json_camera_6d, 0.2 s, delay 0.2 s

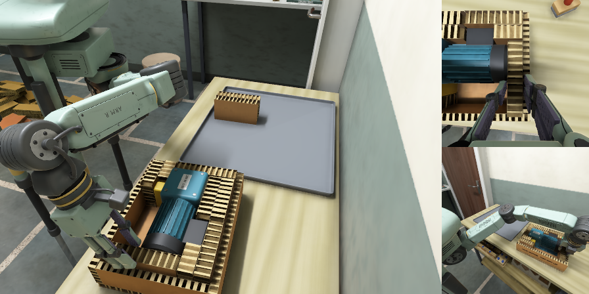R -172 187 537, 36 77 53, -21 62 -75, 33. Base. Camera 1490, 0 -78 -63
{"arm": {"position": [-0.172, 0.187, 0.537], "rotation": [0.909, -0.156, -0.386, -0.212, 0.623, -0.752], "gripper": 0.033}, "base": [0.000, 0.000, 0.000]}

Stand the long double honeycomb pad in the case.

{"arm": {"position": [-0.164, 0.136, 0.525], "rotation": [0.914, -0.144, -0.380, -0.221, 0.609, -0.762], "gripper": 0.033}, "base": [0.000, 0.000, 0.000]}
